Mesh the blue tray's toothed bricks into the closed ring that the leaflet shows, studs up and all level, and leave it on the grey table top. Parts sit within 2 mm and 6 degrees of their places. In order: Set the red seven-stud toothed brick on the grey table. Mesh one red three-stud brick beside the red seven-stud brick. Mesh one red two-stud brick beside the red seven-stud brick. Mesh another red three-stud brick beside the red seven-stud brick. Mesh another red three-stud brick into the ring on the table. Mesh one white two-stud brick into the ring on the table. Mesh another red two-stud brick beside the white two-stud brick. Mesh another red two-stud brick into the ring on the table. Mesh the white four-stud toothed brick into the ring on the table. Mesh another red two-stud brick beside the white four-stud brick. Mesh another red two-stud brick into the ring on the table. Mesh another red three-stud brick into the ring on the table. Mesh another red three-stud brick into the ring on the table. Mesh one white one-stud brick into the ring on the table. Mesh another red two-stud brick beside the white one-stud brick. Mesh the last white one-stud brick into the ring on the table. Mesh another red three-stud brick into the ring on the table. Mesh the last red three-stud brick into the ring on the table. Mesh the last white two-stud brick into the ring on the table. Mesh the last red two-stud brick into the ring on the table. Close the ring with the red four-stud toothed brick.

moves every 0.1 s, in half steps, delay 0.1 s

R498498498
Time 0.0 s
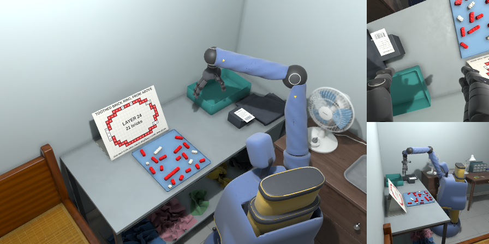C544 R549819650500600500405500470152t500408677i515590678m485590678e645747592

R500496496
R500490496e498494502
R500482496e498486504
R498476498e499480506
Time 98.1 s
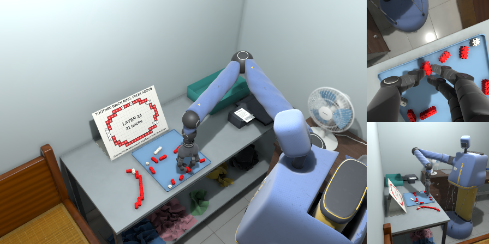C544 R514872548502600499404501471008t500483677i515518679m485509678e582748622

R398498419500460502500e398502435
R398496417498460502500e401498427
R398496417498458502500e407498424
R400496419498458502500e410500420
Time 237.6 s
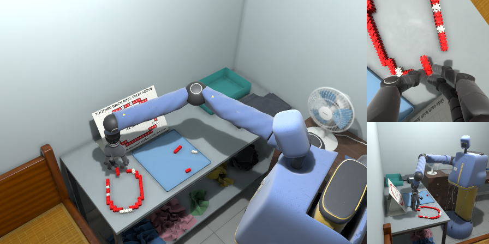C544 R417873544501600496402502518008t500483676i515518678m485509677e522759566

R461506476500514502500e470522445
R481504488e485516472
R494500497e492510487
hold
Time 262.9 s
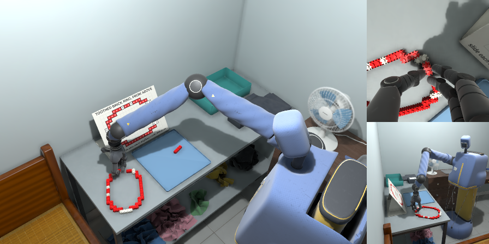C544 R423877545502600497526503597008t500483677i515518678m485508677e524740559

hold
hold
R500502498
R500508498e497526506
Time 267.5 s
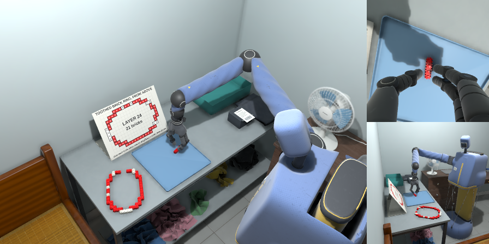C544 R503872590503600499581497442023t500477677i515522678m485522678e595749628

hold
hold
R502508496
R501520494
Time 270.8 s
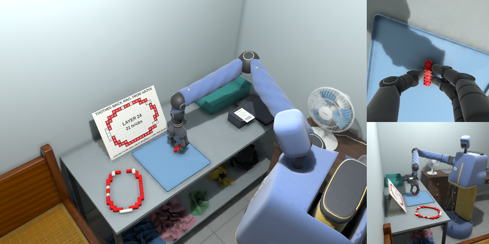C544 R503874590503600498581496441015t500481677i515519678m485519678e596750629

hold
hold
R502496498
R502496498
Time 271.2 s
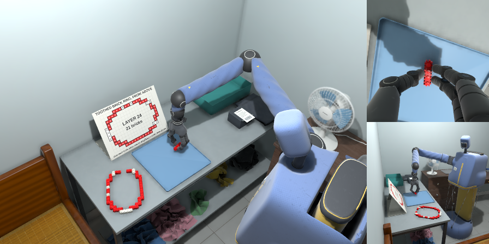C544 R503872590503600498581496441015t500481677i515519678m485519678e596749629

hold
hold
R483498488500484500500
R463498478500466500500
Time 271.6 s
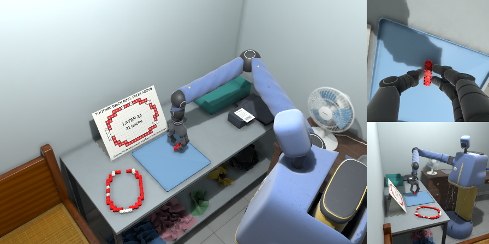C544 R503872590504600498581496442015t500481677i515519678m485519678e596749629

R440500467500448500500e432488468
R423500461500434500500
R410498454500422500500
R403498449500414500500
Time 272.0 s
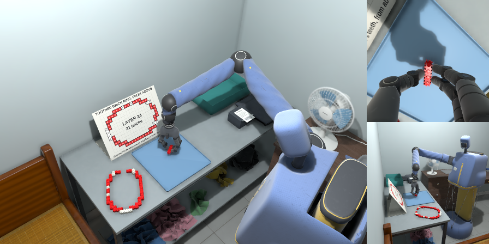C544 R487873581505600499599495487015t500481677i515519678m485519678e578746619

R401498447500412500500e397482429
R401498447500412500500
R401496447502412502500
R401498447502412502500
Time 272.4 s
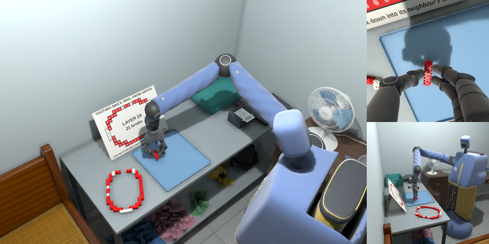C544 R466873571505600502587495549015t500481677i515519678m485519678e557742603

R403496447500412502500
R403496449500412502500e419486411
R403496449500412502500e423486404
R403496449502412502500
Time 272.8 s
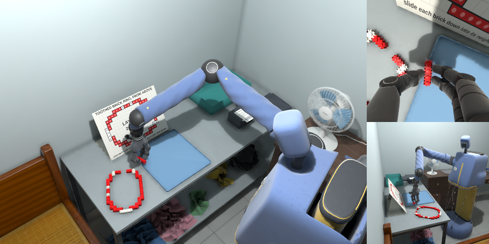C544 R448873561504600504547495588015t500481677i515519678m485519678e544739589

R414500454502422502500
R427502460500434502500
R444506470500448504500
R459504479500462504500
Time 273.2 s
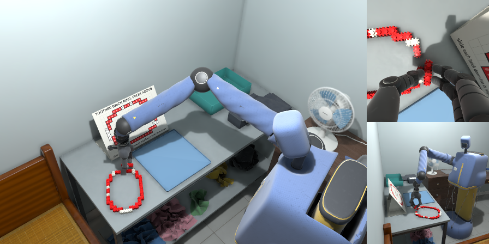C544 R431873552501600505495495600015t500481677i515519678m485519678e531738570

R481502488500482502500
R495498494500494502500
hold
hold
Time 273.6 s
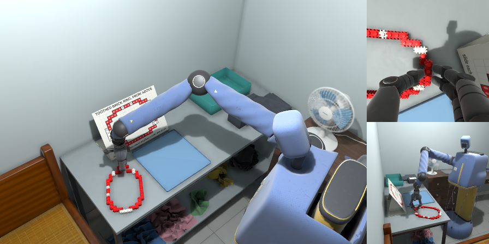C544 R427874550499600505483495598015t500481677i515519678m485519678e528738565

hold
R500502500
R502508500
R502510500
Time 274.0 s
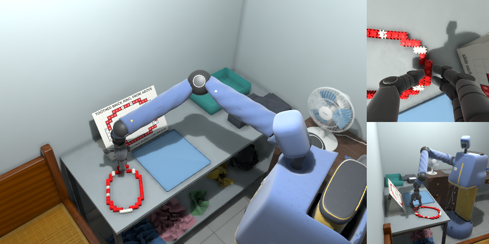C544 R427874551499600505483495598015t500481677i515519678m485519678e528738565

R502508498
R500508498
R502508498
hold
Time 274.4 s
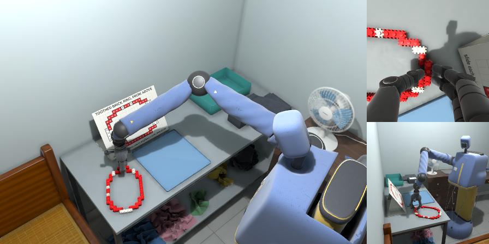C544 R427877551499600505483495598015t500481677i515519678m485519678e527740565

hold
hold
hold
R500502498
R500508498
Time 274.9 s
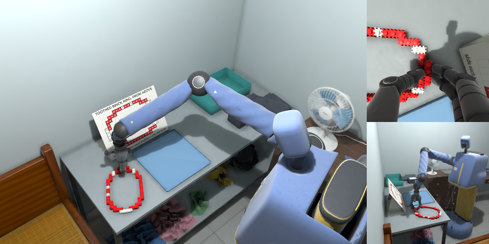C544 R427877551499600505483495598015t500481677i515519678m485519678e527740565

R500510496
R500506496
R500502498
R502502498
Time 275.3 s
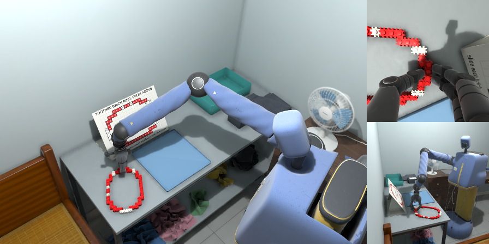C544 R427880551499600505483495598015t500481677i515519678m485519678e527742565

R500500498
Rt500502499
Rt500501500i500499500m500499500
Rt500499500i500501500m500501500
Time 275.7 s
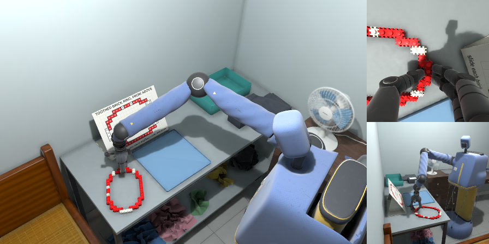C544 R427880551499600505483495598015t500481677i515519678m485519678e526742565

Rt500498500i500502500m500502500
Rt500497500i500503500m500503500
hold
Rt500498500
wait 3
R502490498
R502480498
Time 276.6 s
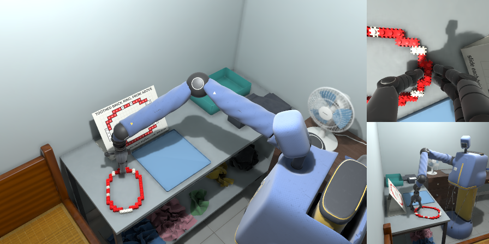C544 R427880551499600505483495598022t500477677i515522678m485522678e526742565

R500468498
R500464496t500496500i500504500m500504500
R501472492500506500500t500488500i500512500m500512500
R502482486500514500500t500480500i500520500m500520500
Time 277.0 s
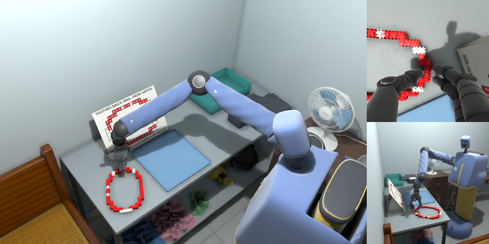C544 R427875551498600505483494598024t500476677i515522678m485522678e528738565

R502488480500522498500t500475500i500525500m500525500
R499486472500528498500t500473500i500527500m500527500
R500484466498534500500t500473499i500528499m500528499
R500482466498538500500t500476499i500528499m500528499
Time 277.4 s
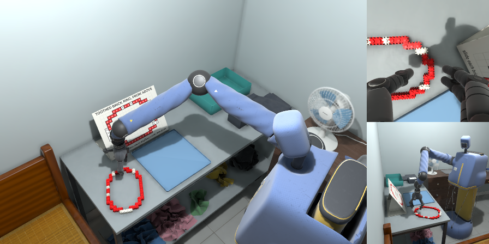C544 R427872547500600505497495600075t500450677i515548679m485548679e527738564

R502482468498538500500t500479500i500523499m500523499
R500482464498538500500i500515500m500515500
R500482464498538500500t500490500
R500482464498538500500t500494500i500503500m500503500
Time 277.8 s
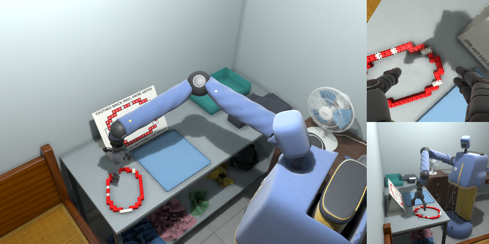C544 R427868539500600503528497596135t500421677i515579678m485579678e527740564

R500480464498536500500
R500480466500536500500t500499500
R500480464498538500500t500501500
R500482466498538500500
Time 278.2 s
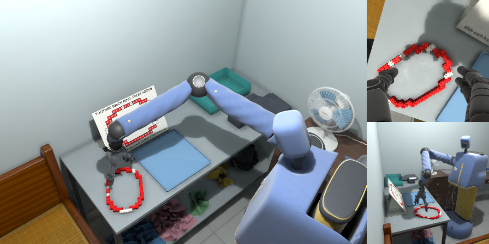C544 R427864532501600502553497585141t500417677i515580678m485580678e526741564

R500482466498538500500
R500482464498536500500
R500484468500532502500
R501486474500528502500
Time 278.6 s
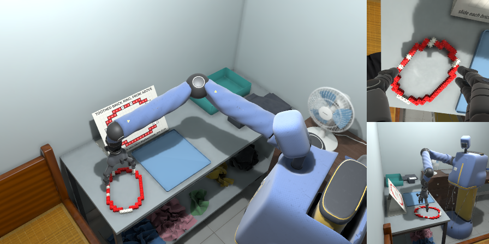C544 R427861526501600501572499569140t500418677i515580678m485580678e525743563

R502488480500522500500
R500490484498516500500
R501494490
R502498496500502500500
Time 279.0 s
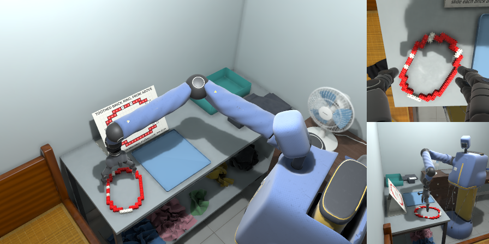C544 R427859522500600501583500556140t500418677i515580678m485580678e525743563

R502498498
hold
hold
hold
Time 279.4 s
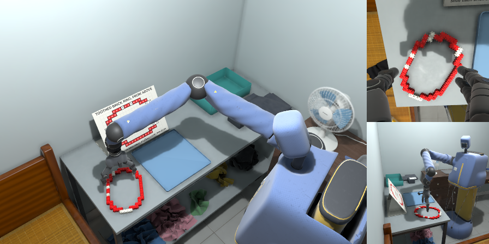C544 R427859521500600500583500555140t500418677i515580678m485580678e525743563

hold
hold
hold
hold
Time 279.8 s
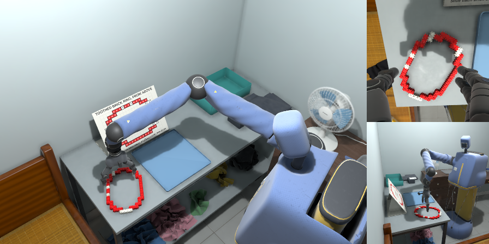C544 R427859521500600500583500555140t500418677i515580678m485580678e525743563

hold
hold
hold
hold
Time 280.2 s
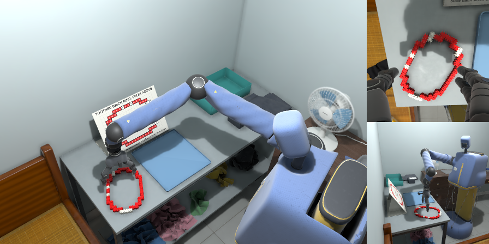C544 R427859521500600500583500555140t500418677i515580678m485580678e525743563

done
